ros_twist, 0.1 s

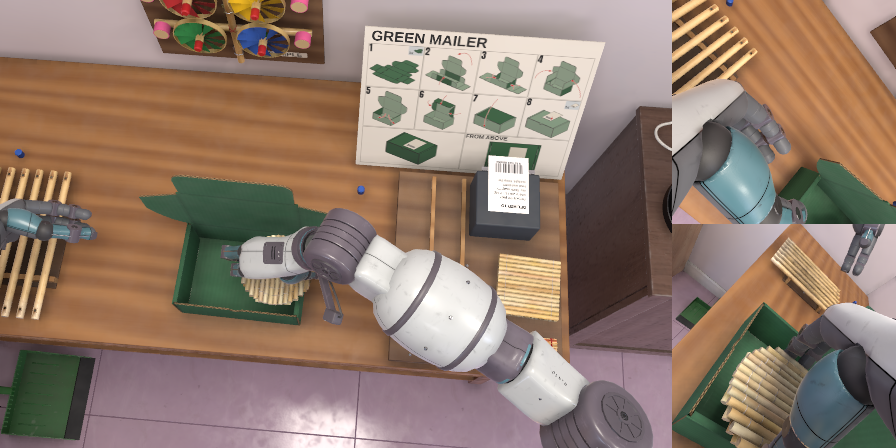R 675 110 969, 17 -2 -99, 8 100 -1, 119, tips 21 -14 152, 30 126 154, 5 125 155. L 719 424 1052, 10 -87 -48, -54 -45 71, 55, tips 21 -20 153, 30 -96 155, 6 -96 154. Base. Camera 372 -8 2100, 32 1 -95, 2 -100 0

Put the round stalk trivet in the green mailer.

right_twist: {linear: {x: 0.046, y: 0.178, z: -0.098}, angular: {x: 0.00, y: 0.00, z: 0.00}}
right_gripper: {position: 0.104}
right_thumb: {thumb_x: 0.000, thumb_y: 0.000, thumb_z: 0.000}
right_index: {index_x: 0.000, index_y: 0.000, index_z: 0.000}
right_middle: {middle_x: 0.000, middle_y: 0.000, middle_z: 0.000}
left_twist: {linear: {x: 0.000, y: 0.000, z: 0.000}, angular: {x: 0.00, y: 0.00, z: 0.00}}
left_gripper: {position: 0.055}
left_thumb: {thumb_x: 0.000, thumb_y: 0.000, thumb_z: 0.000}
left_index: {index_x: 0.000, index_y: 0.000, index_z: 0.000}
left_middle: {middle_x: 0.000, middle_y: 0.000, middle_z: 0.000}
cmd_vel: {linear: {x: 0.000, y: 0.000}, angular: {z: 0.00}}
